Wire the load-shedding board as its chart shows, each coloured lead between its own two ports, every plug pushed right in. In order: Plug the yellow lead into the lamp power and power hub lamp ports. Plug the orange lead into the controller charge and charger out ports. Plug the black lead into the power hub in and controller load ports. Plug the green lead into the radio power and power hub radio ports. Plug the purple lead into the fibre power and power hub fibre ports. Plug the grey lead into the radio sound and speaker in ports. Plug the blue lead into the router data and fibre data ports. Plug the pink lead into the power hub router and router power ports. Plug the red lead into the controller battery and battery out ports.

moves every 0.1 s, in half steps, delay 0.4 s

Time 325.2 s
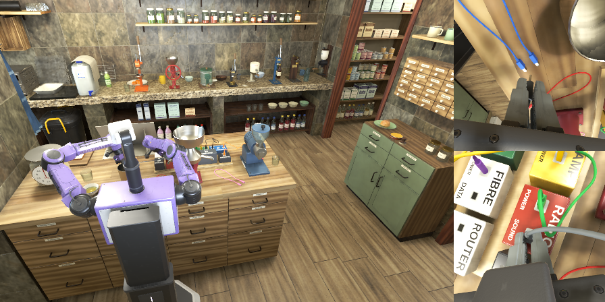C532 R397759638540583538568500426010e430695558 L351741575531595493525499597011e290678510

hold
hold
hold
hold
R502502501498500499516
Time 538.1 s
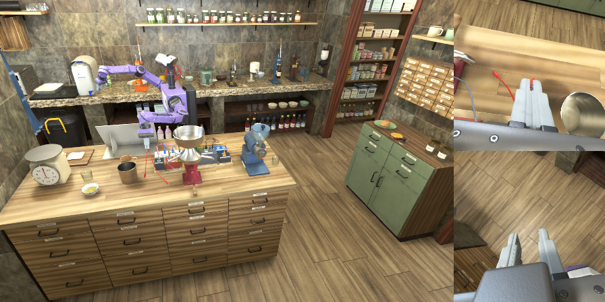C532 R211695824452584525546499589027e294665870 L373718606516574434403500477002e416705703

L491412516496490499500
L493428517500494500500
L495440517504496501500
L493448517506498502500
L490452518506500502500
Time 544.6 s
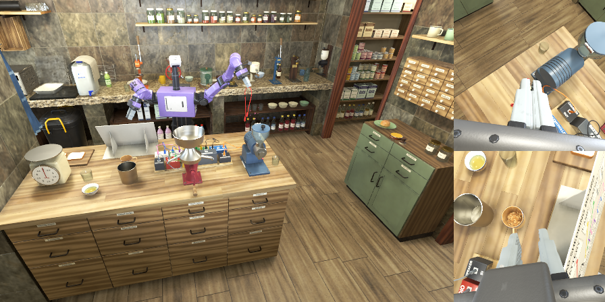C532 R332696667458584465435499576027e321665762 L548649720551580469448500415003e496663793

B500500569
B500500565
B500500561
R496500499 L498498499502500501500 B500500556
B500500552
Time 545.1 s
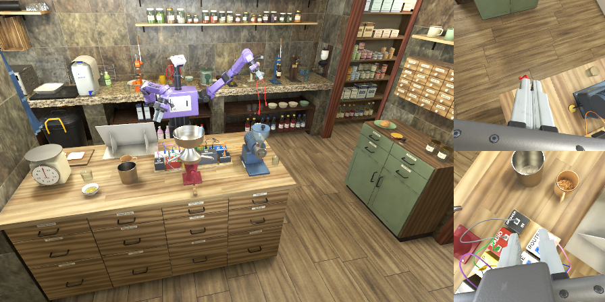C532 R379696659469584455417499556027e346665746 L573649766557580483472500404002e504663826

L497498497 B500500547
B500500542
B500500536
R498498499 L499500497 B500500531
B500500525
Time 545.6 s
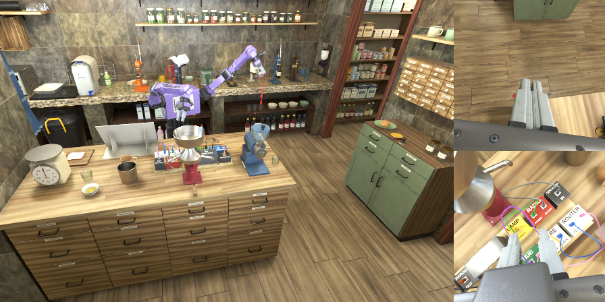C532 R423695662481584449406499534027e367665739 L584649815559581498497500400003e503663852

R496500499 B500500519
B500500513
L497498495 B500500507
R496500499
hold
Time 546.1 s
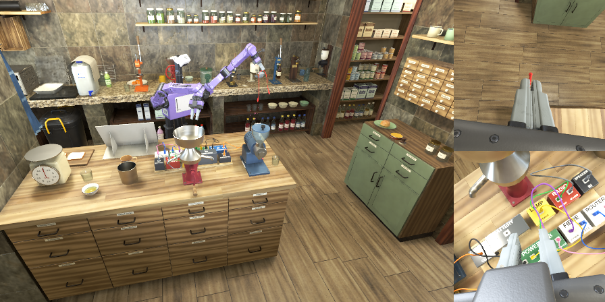C532 R445695668488584447402499521027e379665737 L585649840559581506510500401002e499663866

hold
R500500500 L500500500
hold
hold
hold
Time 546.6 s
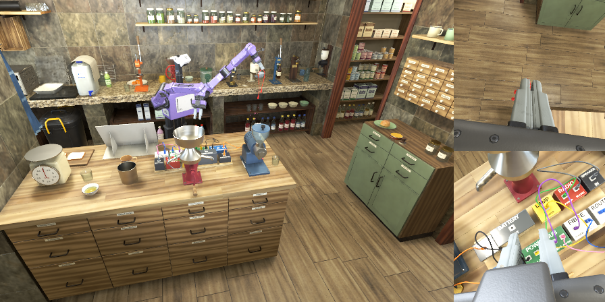C532 R449695669489584447402499518027e381665736 L585649845559581508513501401003e499662869

hold
hold
hold
hold
hold
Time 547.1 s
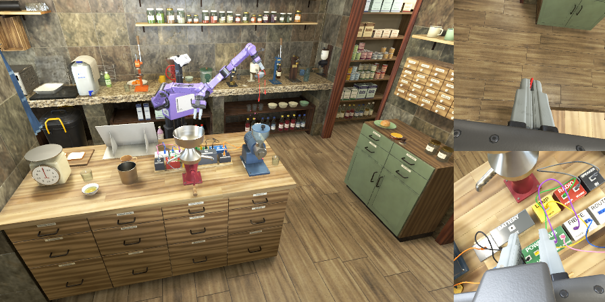C532 R449695669489584447402499519027e381665736 L585649845559581508513501401002e499663869

hold
hold
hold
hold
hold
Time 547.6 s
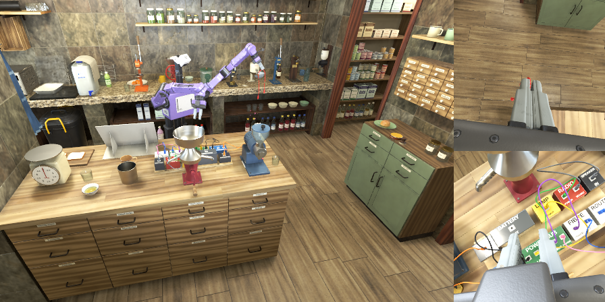C532 R449695669489584447402499519027e381665736 L585649844559581508513501401002e499663869

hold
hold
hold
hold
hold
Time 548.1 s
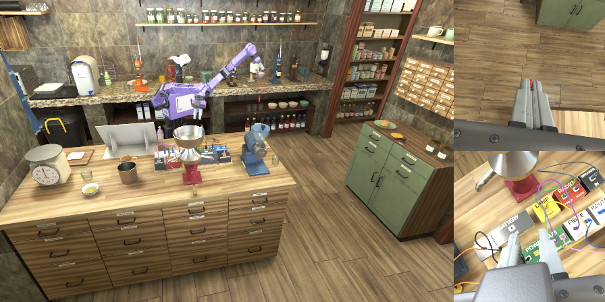C532 R449695669489584447402499519027e381665736 L585649844559581508513501401002e499663869

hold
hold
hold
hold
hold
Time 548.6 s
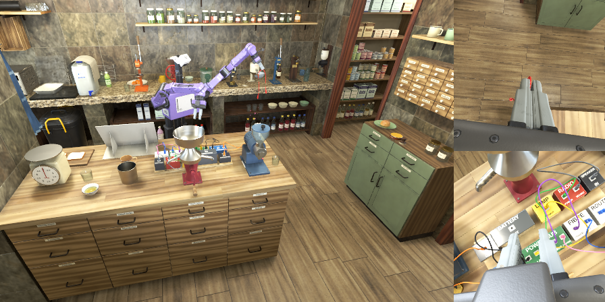C532 R449695669489584447402499519027e381665736 L585649844559581508513501401002e499663869

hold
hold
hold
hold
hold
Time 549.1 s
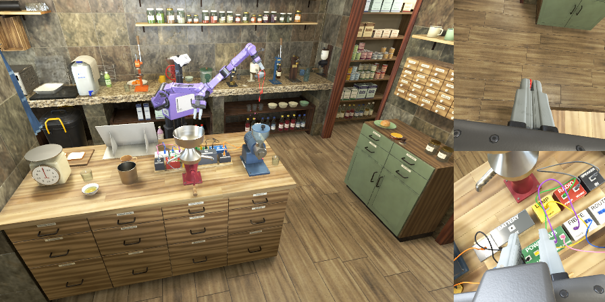C532 R449695669489584447402499519027e381665736 L585649844559581508513501401002e499663869

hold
L498500493500502500500
L498502487500506500500
L496506472500512500500
L494510458500518500500
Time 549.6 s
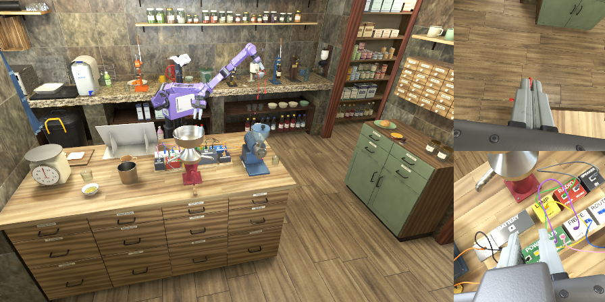C532 R449695669489584447402499519027e381665736 L585649844559581508513501401002e499663869

L492514445500524500500
L489518436497530501500
L486524424497534501500
L483526419499538502500
L481530414501542504500
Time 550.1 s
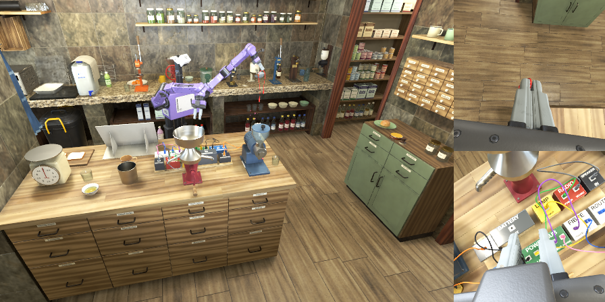C532 R449695669489584447402499519027e381665736 L584650841559581505507501400002e499663869

L477532413500544506500
L472536414500546508500
L469538417501546509500
L466542422503546509500
L463544425505546512500
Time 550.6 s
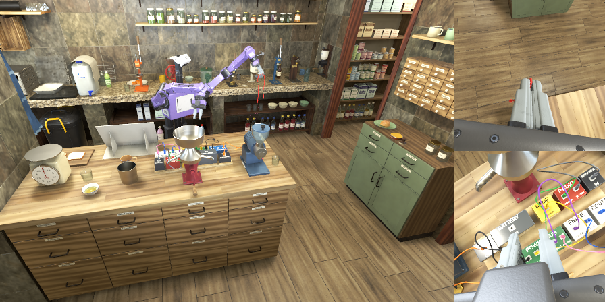C532 R449695669489584447402499519027e381665736 L582655826558581491483501401002e501666870

L461546429505544512500
L461548431507542513500
L461552431507540511500
L463554432506538508500
L463556430504536508500
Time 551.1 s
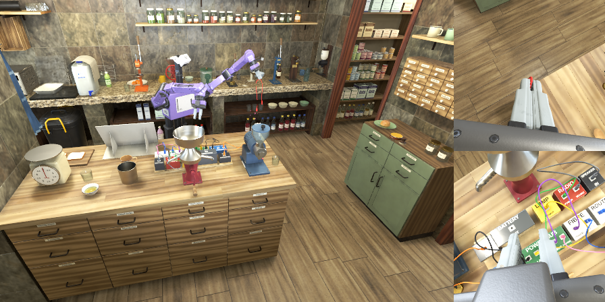C532 R449695669489584447402499519027e381665736 L576663809547585476453501412002e504669869

L468558427503532505500
L472560422501528503500
L478562416498522499500
L482562409495518496500
L486564405490516493500
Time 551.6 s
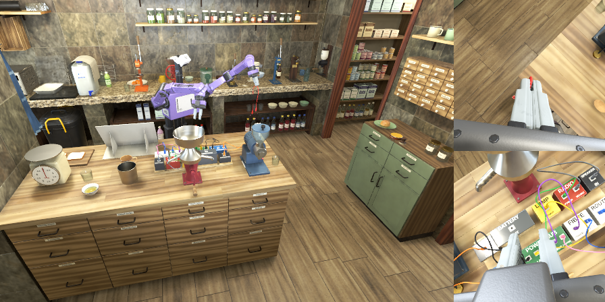C532 R449695669489584447402499519027e381665736 L568674795533589468430500428002e507672866

L486566403488514492500
L484568403486512491500
L479568406486514491500
L474570410487516494500
L460572419489518495500
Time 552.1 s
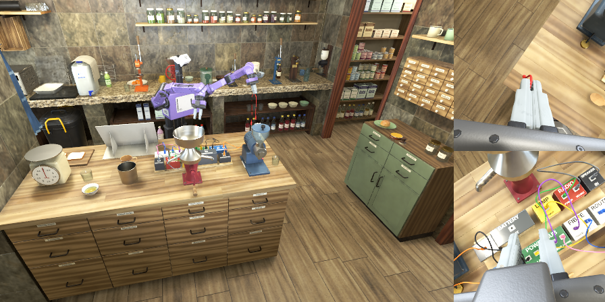C532 R449695669489584447402499519027e381665736 L564685779528589464420500439002e510677861

L449572430492522498500
L432574443496526499500
L420574454500532500500
L406576464503534503500
L398578472507536504500
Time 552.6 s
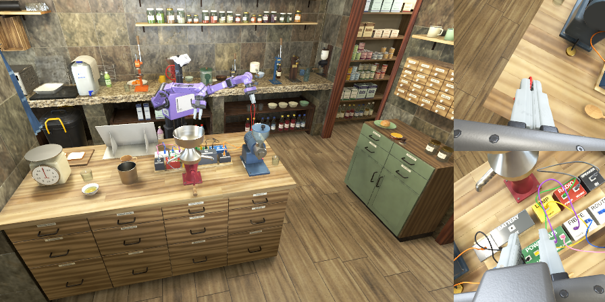C532 R449695669489584447402499519027e381665736 L559700758528584453414500449002e513685856

L389580480511536505500e508530500
L383582485513534504500
L381580486513530504500
L379582485514526502500
L381584486514520502500
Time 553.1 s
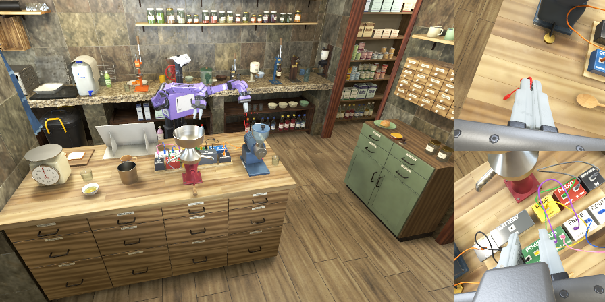C532 R449695669489584447402499519027e381665736 L545714749519583448406500466002e515691856

L383584486514516502500
L385584487512512502500
L389582486512508502500
L392582489510506501500
L399578489510504501500
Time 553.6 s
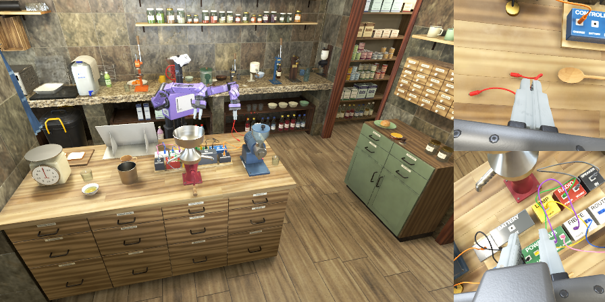C532 R449695669489584447402499519027e381665736 L521731746507588453401501487002e516695854

L404576491508502500500
L410574493508500502500
L417572497506500502500
L423570497
L431566499498498499500
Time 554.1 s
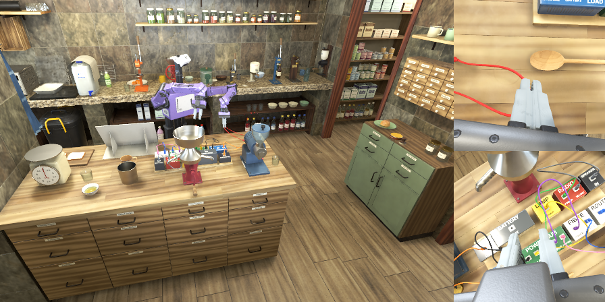C532 R449695669489584447402499519027e381665736 L496749743503592461400500494002e515697845

L439564502494496500500
L447560502490494499500
L453556502485492500500e498534487
L461550503484492499500e499536491
L470544503484492499500e503534499
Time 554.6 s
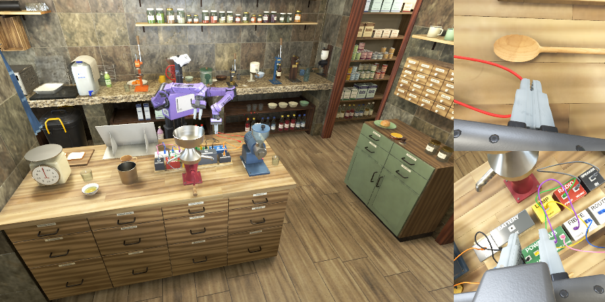C532 R449695669489584447402499519027e381665736 L480764741502594465400500494002e513701836

L478532504485492500500
L485522502488494498500
hold
hold
hold
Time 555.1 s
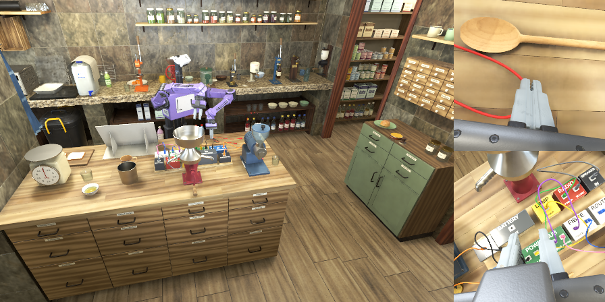C532 R449696669489584447402499519027e382666737 L470776742505590457401500489002e513708834

hold
L500500500500500500525
hold
hold
hold
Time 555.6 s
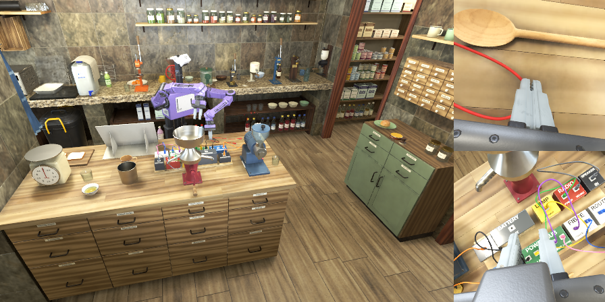C532 R449695669489584447402499519027e381665736 L469779742507588452401500486002e513710833

R501500503501502498511 L500498500
R508500507504510489500 L500490500
R516502516507520477500 L502476501
R529508528512532468500 L509456499500498500500
R540512540516538463500 L520442496501492496500
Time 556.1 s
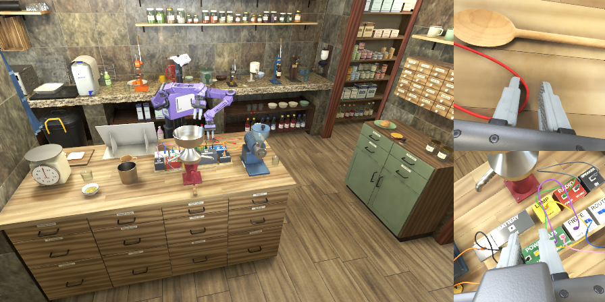C532 R449695669489584447402499519027e381665736 L469779742507588452401500486027e513710833

R549518551518542462500 L542448488502476488500
R551524558518544462500 L560464483500458479500
R550528562520544464500 L575478481500446473500
R550534562519544466500 L581482483496438472500
R547538563520544469500 L581484490494436471500
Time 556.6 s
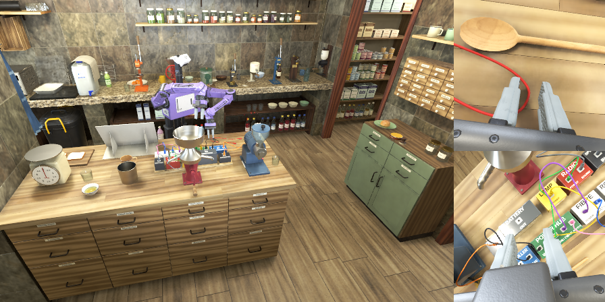C532 R453696673495588453407513533038e382666736 L470773742508588452401501485027e513707834

R547542565522544471500 L580484498492434472511
R545542564522546471500 L579482504489434474500
R541546563521546473500 L575480507485434474500
R537546562523548474500 L572478512483434474500
R535548561522548476500 L567480515481434475500
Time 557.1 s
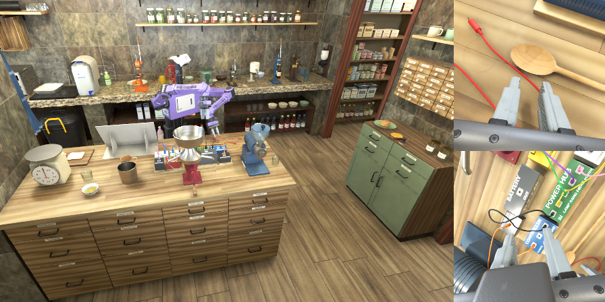C532 R462702684504593463424527560038e384668735 L482768739534585459411514456027e509699827

R533550561524550476500 L565480520478434476500
R530552560526552477500 L562482523476434478500
R526552556526554479500 L560484529472434477500
R523552553526556479500 L558490531471436478500
R517548547527556481500 L559502531471442480500
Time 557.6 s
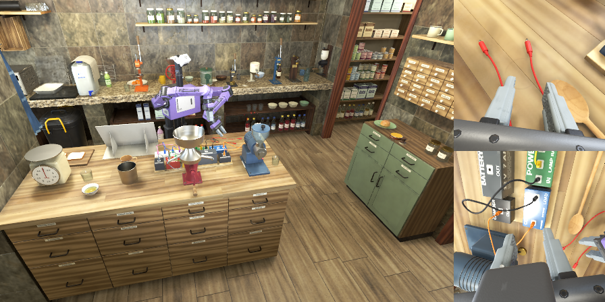C532 R472712698513596476457527586038e384671733 L499764740565572476448521417038e503695820

R513544540526554483500 L561514532474450483500
R508536530524548484500 L557528524483466488500
R504526520521542488500 L549536517
R502516513516530490500 L535536509
R500506506508518494500 L522530505
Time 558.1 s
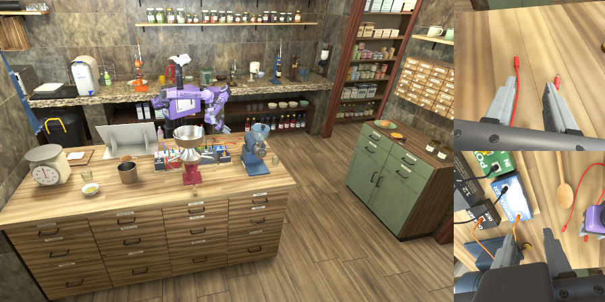C532 R477722709521597486497515599038e383675729 L511761745581559498492507401038e499694815

L511520504
hold
R500500500500502500500
hold
hold
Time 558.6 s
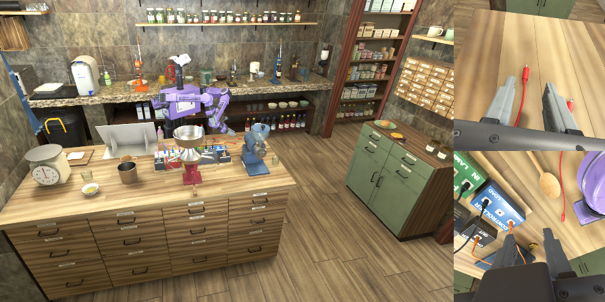C532 R478727713526596493523501597038e380678725 L520767749583555506507500400038e501699815

hold
L518510502500502500490
L538520506
L548528509
L548528509
L542524507
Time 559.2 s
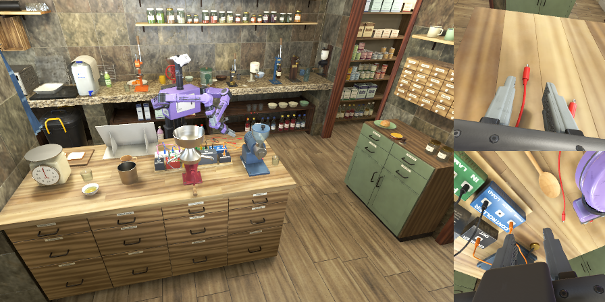C532 R478728714526596493526500597038e380678725 L521769749584555506507500400038e501700815

L534522506
L526520504
L520520504
L514520502
L510518501500502500500
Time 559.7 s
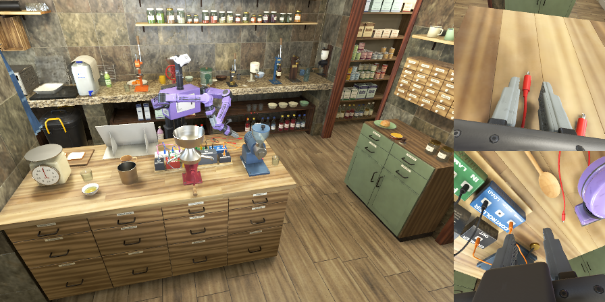C532 R479728714526596493526500597038e380678725 L529773750584555505507500400028e504704818

L506512500
hold
hold
L502504501500500500472
hold
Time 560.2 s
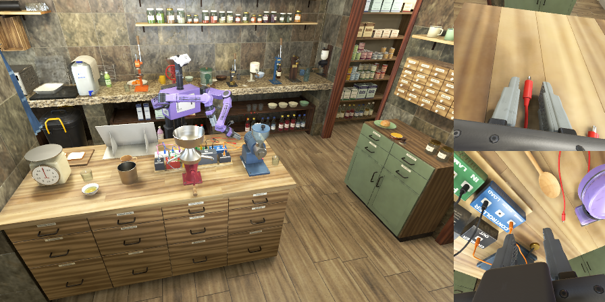C532 R478728714526596493526500597038e380678725 L534778751584555505506500400028e505707819

hold
hold
hold
hold
L502494501
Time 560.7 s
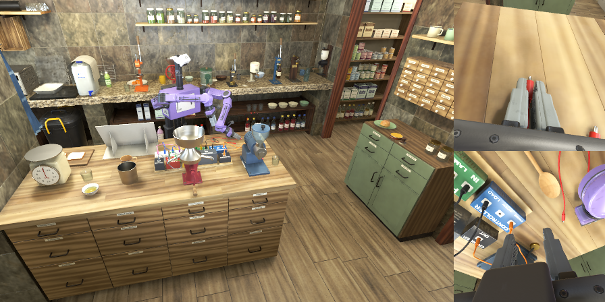C532 R478728714526596493526500597038e380678725 L534778751584554505506500400011e505707819

R503502499 L502482501
R509508497499500491500 L499458504
R516518497495500482500 L488438511501500503500
R531538495492500470500 L470426530501498509500
R547560496490500463500 L453430550501498517500
R561582500490498459500 L440450565499498531500
R567598508488498457500 L434474570498498546500
R568606517489498455500 L434492565497498558500
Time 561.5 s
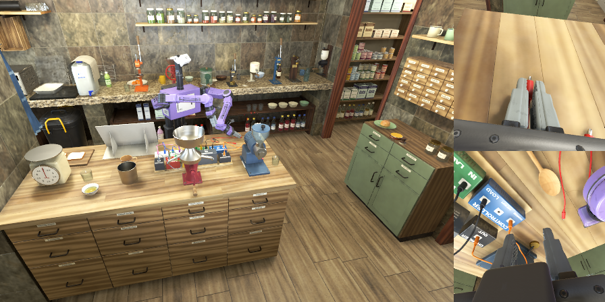C532 R480729713530595492526500597038e379679724 L534773751584555504505500400011e506703821

R567610527491500455500 L434498557497498564500
R567606540491498455500 L437502547497498570500
R569598553491498455500 L443502537496498574500
R571578568490498457500 L454504521495498578500
R570556578490498459500 L464504508494498580500
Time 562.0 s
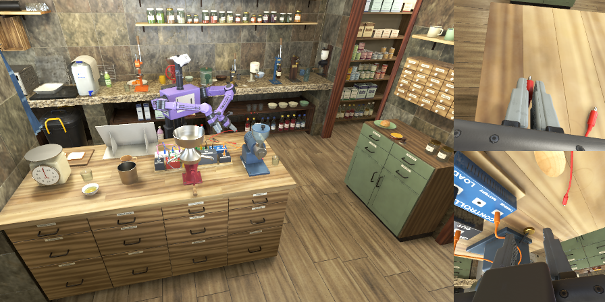C532 R491745713554583485526501597038e378690719 L523764763569572504506500400011e512696835

R556538576493498469500 L476504495495498576500
R538528566496498478500 L485502487494498572500
R517524545 L493502483494498561500
R504522526 L497500484494498553500
R498516514499500497500 L499500489496498534500
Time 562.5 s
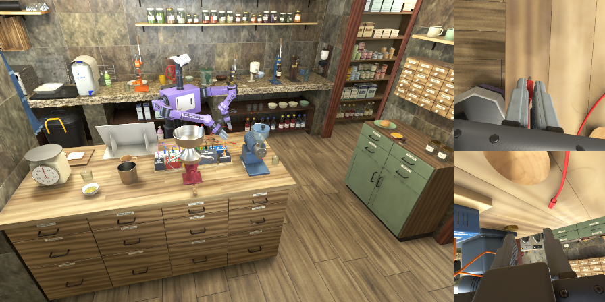C532 R505763723575563480526500597038e385704719 L512764770525597503507501400011e517702849

R498508506
L501500498
hold
hold
R514512494502508507490
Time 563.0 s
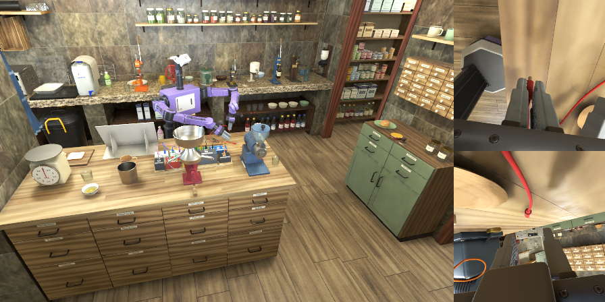C532 R509768732581555479525499597038e388712720 L510765767484599499508501400011e518708851

R530522491503516516500
R538528491505518518500
R540528492505518516500
R534526492504514514500
R528524492503512509500
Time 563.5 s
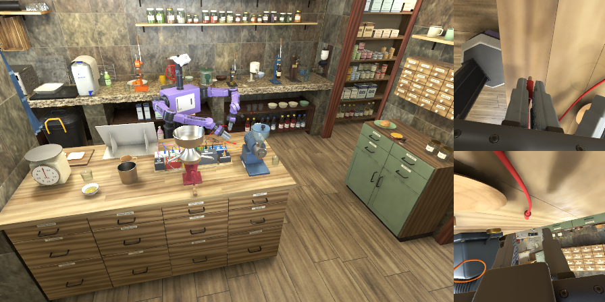C532 R510769732581555479526500597028e389712721 L510765767481598499508500400011e518708851

R521522492502508507500
R516522495
R514520496
R509518497
R504512499
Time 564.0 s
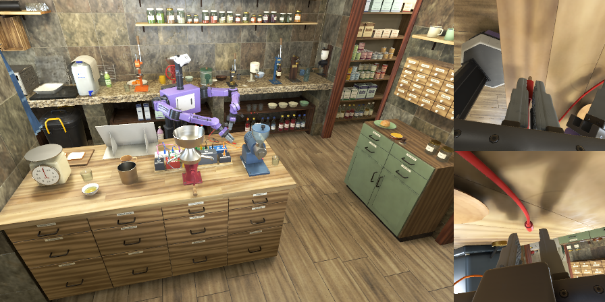C532 R517775730571564472537500593028e400713729 L510765767481598499508500400010e518708851

hold
R501504498
R501504498500500500472
hold
hold
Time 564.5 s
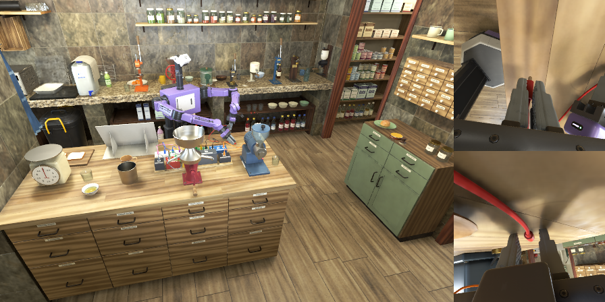C532 R520779729570566471538500592028e403716732 L510765767482598499508500400010e518708851

hold
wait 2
R502496501501498503500 L501492504499498502500
R501484503 L499482510499496504500
R500464506503494505500 L498464520500490508500
R499442510502492507500 L497450530498486512500
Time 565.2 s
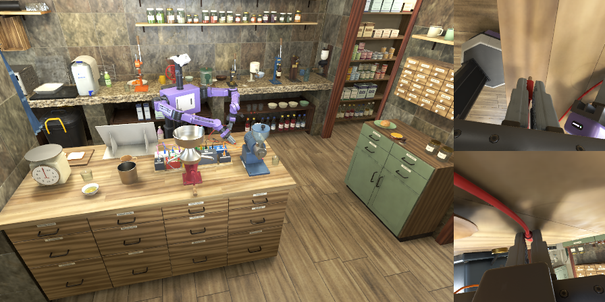C532 R520779729570565471538500592010e403716732 L510765767482598499508500400010e518708851

R495422511503490509500 L497436537498480514500e503496545
R491408508503488511500 L499426537497476516500
R488396505504488514500 L503422530498472514500
R484390499504490514500 L506422521498468514500
R475384492505492516500 L510428507499466510500
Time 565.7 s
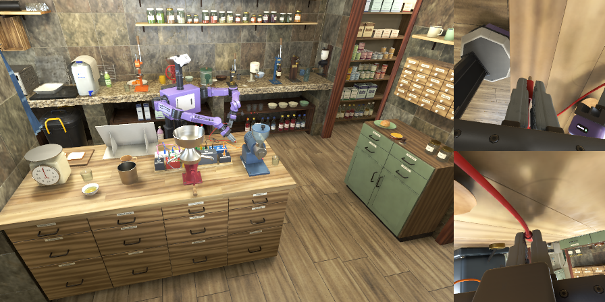C532 R520774730569567473536500593010e403713732 L510760770478598497513500401010e518707855

R469384486505492516500 L513432493500464508500
R461384477505492516500 L513436477499462504500
R453388471505490516500 L514440462499460502500
R442394463505488516500 L510442449497460501500
R432402456505486518500 L505442437497458503500
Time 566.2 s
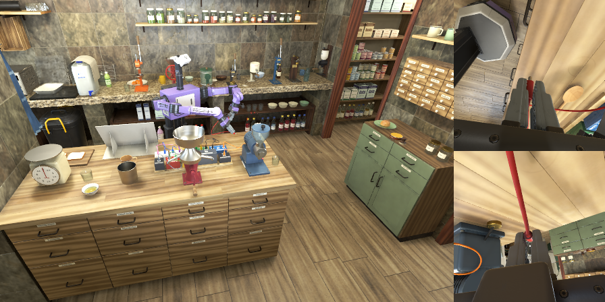C532 R517751730564575480529500596010e400701730 L511744775470595489535500406010e518705863

R424412449505482518500 L496442425496458505500
R415422444504476520500 L488444417494458505500
R407434442502472520500 L481448408494458506500
R402444438502468520500 L474454402492460506500
R400456437502464521500 L470462396491462508500
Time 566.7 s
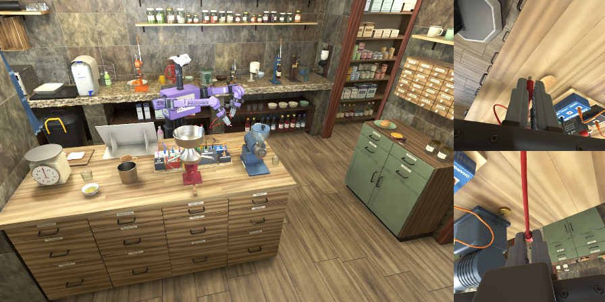C532 R506730724556582488521500598010e393690728 L513732766472594480560501420010e518701859

R400464437501462523500 L466470393490462505500
R403474440499460525500 L467486391490464505500
R407480444498458527500 L467500391491466503500
R412488447496456526500 L466516393491468503500
R416492448494454527500 L466528395491470503500
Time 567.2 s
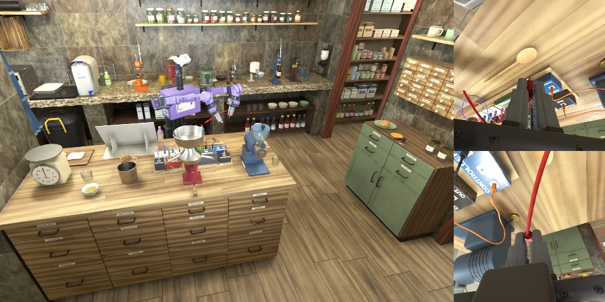C532 R487717712546589500500500600010e382684723 L509722747475592469580501440010e515698845

R421500452491454529500 L465542397491472501500
R426504454489454528500 L464554401491474501500
R432510458487452529500 L463564405491474501500
R436514457485452529500 L462572408491474501500
R440520458482452530500 L460578412491476501500
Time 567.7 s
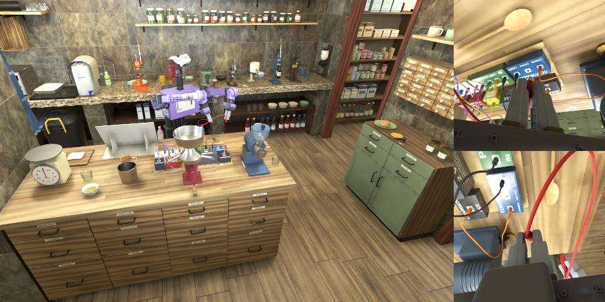C532 R469714701528596509470500595010e376680723 L502723725481589459592501460010e510698830

R444524457481454528500 L459582418491476501500
R450526459480454525500 L459584424491478501500
R458530460480454523500 L460582433492480500500
R466532460481454519500 L465576443492486500500
R476534461483454516500 L473570454494490498500
